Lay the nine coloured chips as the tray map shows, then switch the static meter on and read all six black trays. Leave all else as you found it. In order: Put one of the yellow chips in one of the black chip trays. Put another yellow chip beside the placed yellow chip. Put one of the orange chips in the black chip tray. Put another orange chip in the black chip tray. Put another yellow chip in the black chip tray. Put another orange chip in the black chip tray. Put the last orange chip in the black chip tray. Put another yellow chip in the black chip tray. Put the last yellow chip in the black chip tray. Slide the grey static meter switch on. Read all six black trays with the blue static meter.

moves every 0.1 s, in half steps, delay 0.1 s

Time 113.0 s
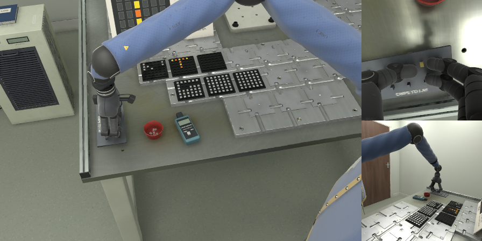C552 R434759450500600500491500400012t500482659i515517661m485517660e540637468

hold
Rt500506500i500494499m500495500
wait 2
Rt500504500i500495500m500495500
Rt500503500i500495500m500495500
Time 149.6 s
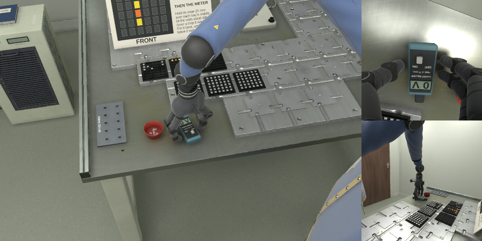C552 R497759445499600499408499460066t500455676i515544678m485544678e578632507

R500480498
R500458498
R501430496e521462489
R501410496e527450482
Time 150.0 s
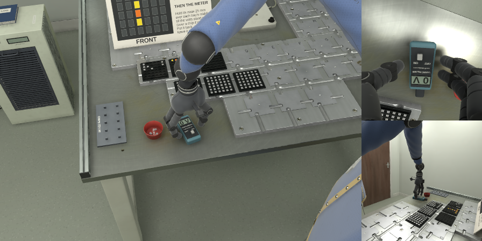C552 R497748445499600499408499460066t500455676i515544678m485544678e581628506

R499396498e531446481
R500396498e531452481
R500412498e525460483
R500436498e516472485
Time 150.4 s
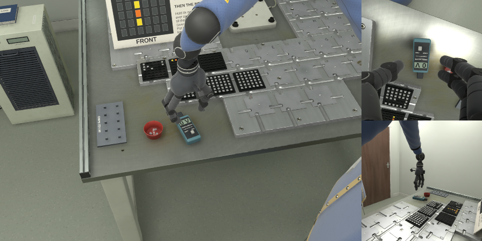C552 R497730445499600499408499460066t500455676i515544678m485544678e588617502

R499466498
hold
R500498498
hold
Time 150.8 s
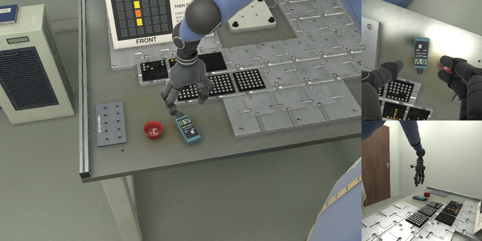C552 R497726445499600499408499460066t500455676i515544678m485544678e589615501

hold
hold
hold
hold
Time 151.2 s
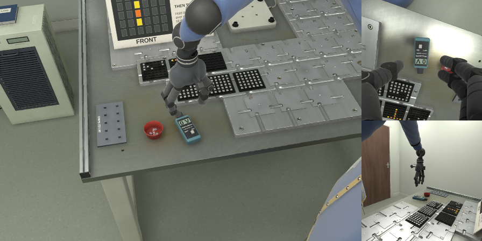C552 R497726445499600499408499460066t500455676i515544678m485544678e589615501

hold
hold
hold
hold
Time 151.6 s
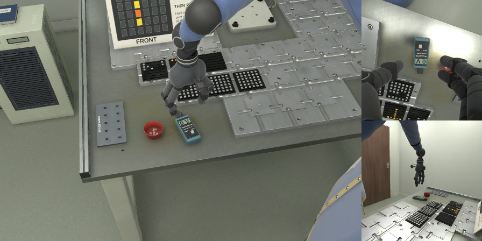C552 R497726445499600499408499460066t500455676i515544678m485544678e589615501

done
